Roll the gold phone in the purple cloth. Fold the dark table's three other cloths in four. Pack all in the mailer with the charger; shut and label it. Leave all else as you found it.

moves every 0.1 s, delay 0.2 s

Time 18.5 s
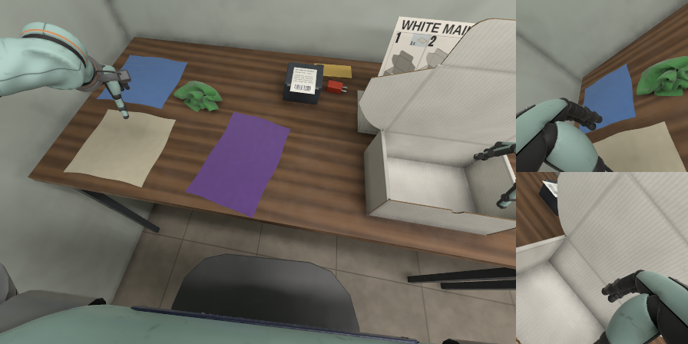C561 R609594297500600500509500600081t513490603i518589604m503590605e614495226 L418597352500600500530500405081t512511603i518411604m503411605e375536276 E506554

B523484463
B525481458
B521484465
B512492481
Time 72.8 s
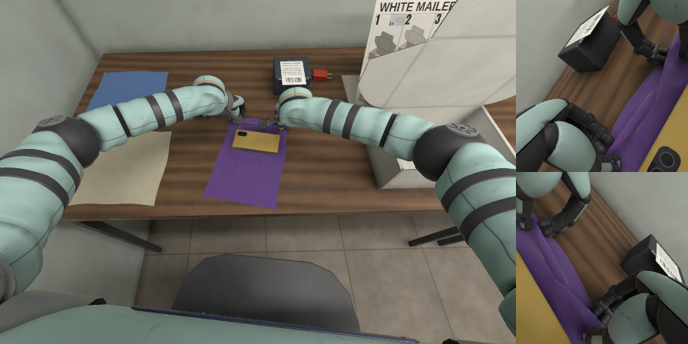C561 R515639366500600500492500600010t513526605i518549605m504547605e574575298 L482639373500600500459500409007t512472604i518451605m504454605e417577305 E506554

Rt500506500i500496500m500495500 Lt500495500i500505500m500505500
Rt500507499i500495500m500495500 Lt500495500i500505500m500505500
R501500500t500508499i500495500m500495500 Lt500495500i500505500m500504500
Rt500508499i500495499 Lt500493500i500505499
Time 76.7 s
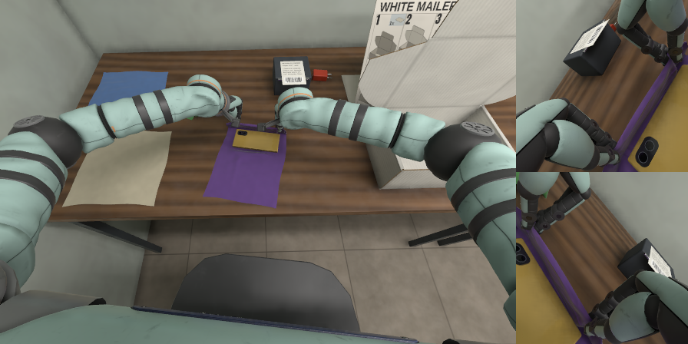C562 R515634360500600500492500600000t513532605i518541605m504538606e579574297 L481633365500600500459500409000t513468606i518459605m503462605e410575303 E506554

R500502491 L499503489
R500503492 L499504490
R500503494 L499504492
R500502496 L499504494
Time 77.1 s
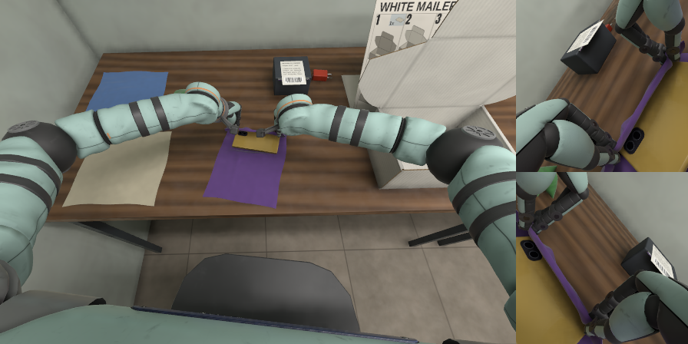C562 R514635356500600500492500600000t513532605i518541605m504538606e580575296 L480634361500600500459500409000t513468606i518459605m503462605e408577301 E506554

R500502497 L499502496
L500500498
hold
hold
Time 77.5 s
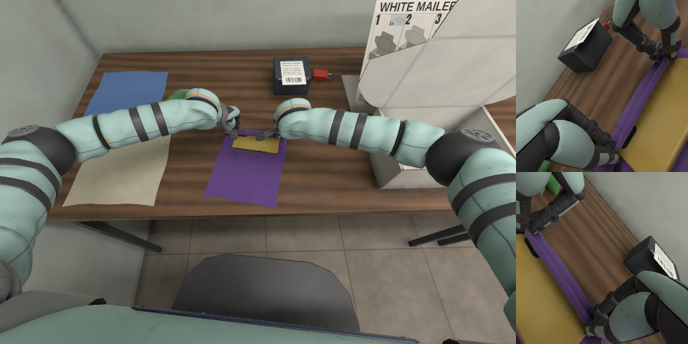C562 R514636356500600500492500600000t513532605i518541605m504538606e580576296 L480636360500600500459500409000t513468606i518459605m503462605e408578300 E506554

hold
R500499497498500500500t505537479m501488492 L500499497498500501500t505461477m502512492
R499499495496500500500t503527486i498486492m501495495 L500498495497500502500t503471485i497515492m501505495
R499498494496500500500t501506496i499503499m500509499 L500498494497500502500t501493496i499498499m500491499
R499498493496500499500t500491499i500515501m499515500 L500498494496500501500t500509499i500486500m500485500
R499498494496500500500t500487500i500518501m499519501 L500497494496500501500t500513499i499483500m501486500
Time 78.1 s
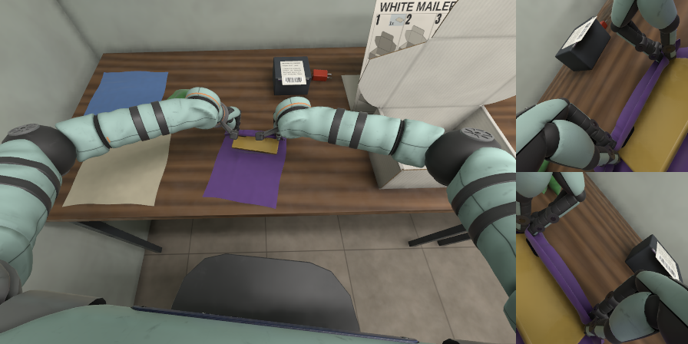C562 R514636354500600497492503600000t513533605i518542605m505540605e580575296 L480636358498600497459497409000t513467605i519458605m503460605e408577301 E506554

R499497494496500500500t500484500i500516499m498514500 L500497494497501502500t500516500i499484499m501485500
R499497494496500500500t500492501i500512499m499507500 L500497494497500502500t500508500i499493500m500492500
R499498495496500500500t500498500m500501500 L500498494496500502500i500499500m500496500
R499497495496500500500i500499500 L500498494496500502500
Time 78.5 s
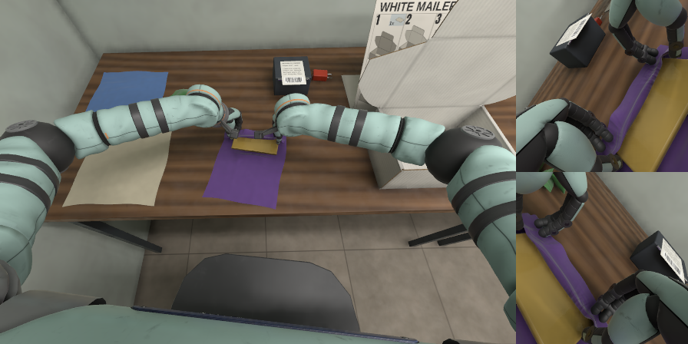C562 R513636352501600491492509599024t513521604i518558605m503558605e579575297 L480635356496600492459491409023t513478604i518442605m504444605e408575302 E506554

R499497494497500499500i500496501 L500497495497500501500t500499500
R499498496498500499500 L500497496498500501500
R500498498 L500498498
hold
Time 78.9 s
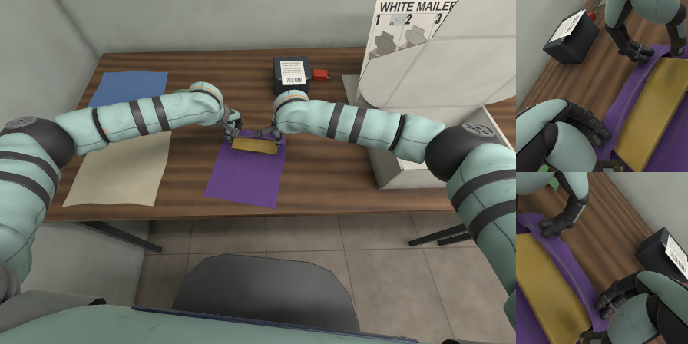C562 R512635350502599485492515599025t513521604i518560605m504558605e578574297 L479635354494599487459485410025t513479604i518442605m504442605e409574302 E506554

Ri500499500
hold
R499498499 L502498499
R498496500 L503497500
R498495502 L504496502
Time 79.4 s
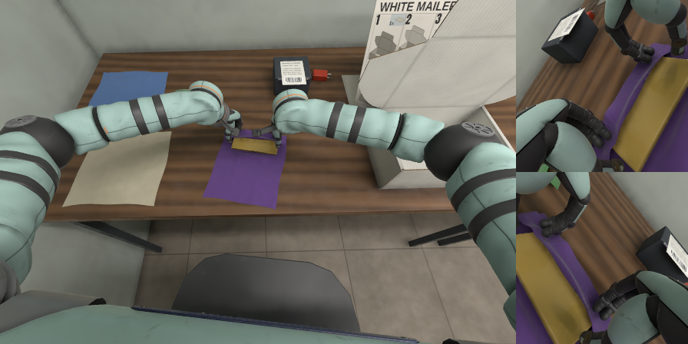C562 R512635350502599485492515599024t513521604i518558605m504558605e578574297 L480635354494599486459485410024t513479604i518442605m504442605e409574302 E506554

R497495503 L505495503
R495497504e492496503 L507496504
R495498505 L508498505
R497499504 L506500503
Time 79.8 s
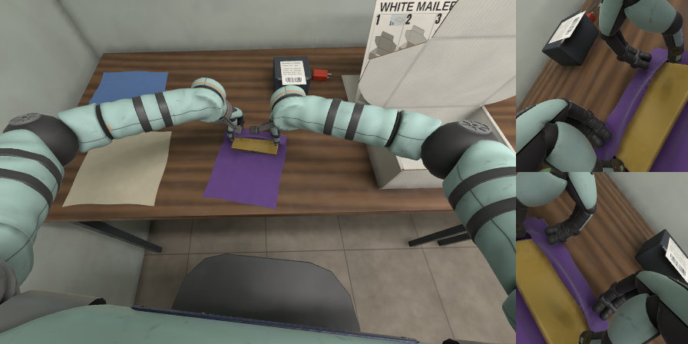C562 R511634351502599485492515598024t513521604i518558605m504558605e576573298 L482634355493599486459485410024t513479604i518442605m504442605e411574304 E506554

R498501502 L504502501
R499502500 L502502500
R500501499 L501502499
R500500498
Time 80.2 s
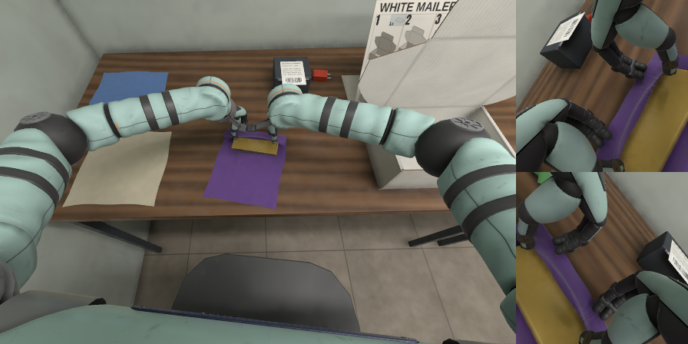C562 R509635353501599485492515598024t513521604i518558605m504558605e574573299 L483635357494599486459485410024t513479604i518442605m504442605e413575304 E506554

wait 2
Lm500501500
Lm500501501
R500499498 L500499497
R500498496 L500499495
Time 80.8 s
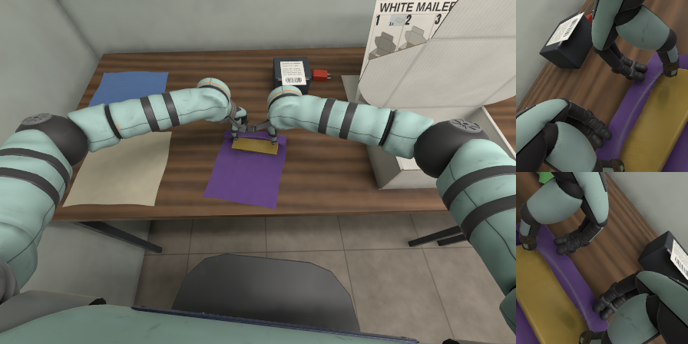C562 R509636353501599485492515598024t513521604i518558605m504558605e574573299 L483636357494599487459485410024t513479604i518442605m504442605e413575304 E506554

R500498493 L499499493
R499499490 L499499491i499500500
R499499489 L499499489
R498498489500500500500 L499499488
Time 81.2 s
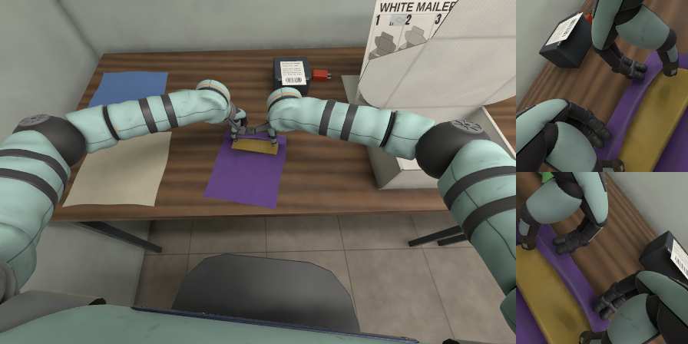C562 R509636350501599485492515599024t513521604i518558605m504558605e575574298 L483636354494599487459485410024t513479604i518442605m504443606e412575303 E506554

R498498488 L498499488
R499499488 L498499488
R499499489 L499499489
R499499489 L499499489i501501500
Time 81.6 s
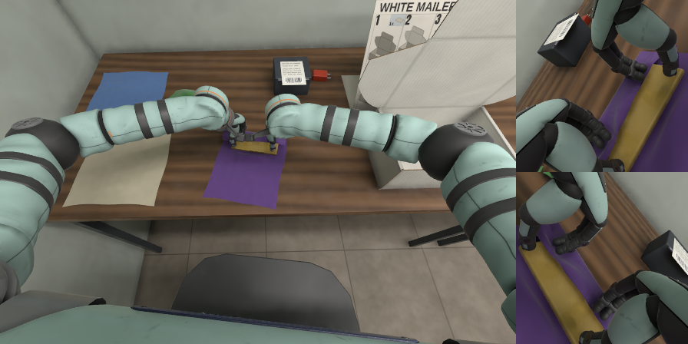C562 R508636346501599485492515599024t513521604i518558605m504558605e577574298 L482636350494599487459485410024t513479604i517442605m504443606e409576302 E506554

R499499489 L498499489
R499498490 L498499489m499499499
R499498492 L500499491
R499499494 L500499495
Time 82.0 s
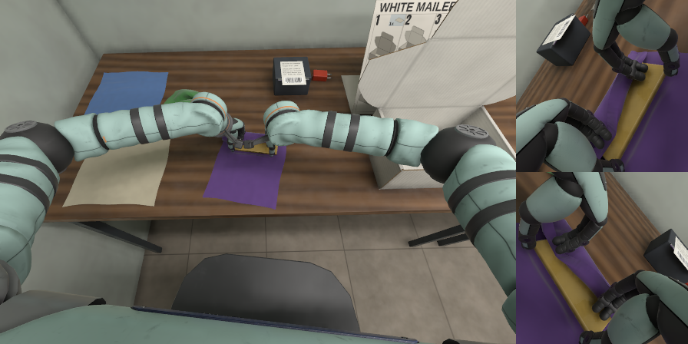C562 R508636341501599485492515599024t513521604i518558605m504558605e578575297 L481636345494599486459485410024t513479604i518443605m503442605e407576301 E506554

R500499497
Lm501500500
hold
Li500500501
R500498499
